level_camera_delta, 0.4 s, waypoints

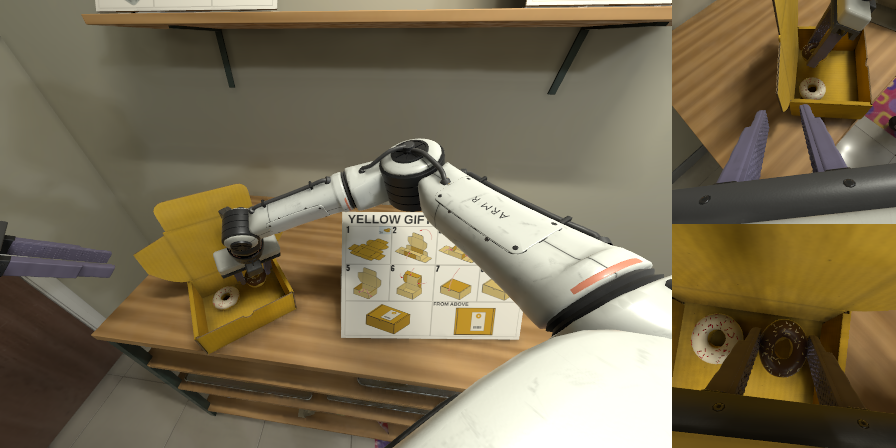R -222 497 396, -21 92 34, 86 0 52, 56. L -451 334 293, 50 72 48, 69 0 -72, 39. Base. Head -29 39. Camera 1374, 0 63 78, 100 0 0

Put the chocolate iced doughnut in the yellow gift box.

R500536501501500500520 L500500500 B500500500
